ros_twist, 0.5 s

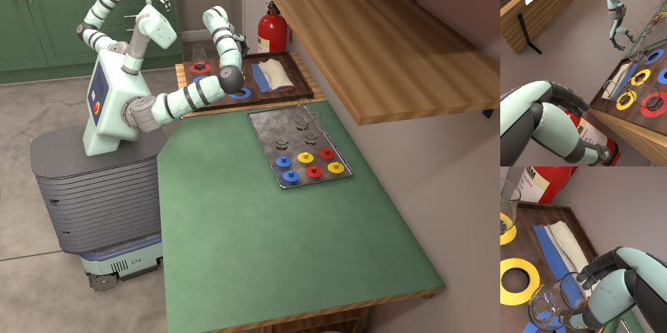R 589 -18 156, 0 -1 -100, 99 17 0, 39, tips 12 10 104, 17 63 105, 4 61 105. L 396 388 221, 34 -25 -91, -73 53 -42, 52, tips 13 -7 105, 18 -71 106, 4 -72 106. Base. Camera 3 -1502 943, 30 70 -65, 92 -40 0

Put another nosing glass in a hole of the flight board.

right_twist: {linear: {x: 0.018, y: 0.110, z: -0.025}, angular: {x: 0.00, y: 0.00, z: 0.00}}
right_gripper: {position: 0.024}
right_thumb: {thumb_x: 0.000, thumb_y: 0.000, thumb_z: 0.000}
right_index: {index_x: 0.000, index_y: 0.000, index_z: 0.000}
right_middle: {middle_x: 0.000, middle_y: 0.000, middle_z: 0.000}
left_twist: {linear: {x: 0.000, y: 0.000, z: 0.000}, angular: {x: 0.00, y: 0.00, z: 0.00}}
left_gripper: {position: 0.052}
left_thumb: {thumb_x: 0.000, thumb_y: 0.000, thumb_z: 0.000}
left_index: {index_x: 0.000, index_y: 0.000, index_z: 0.000}
left_middle: {middle_x: 0.000, middle_y: 0.000, middle_z: 0.000}
cmd_vel: {linear: {x: 0.000, y: 0.000}, angular: {z: 0.000}}
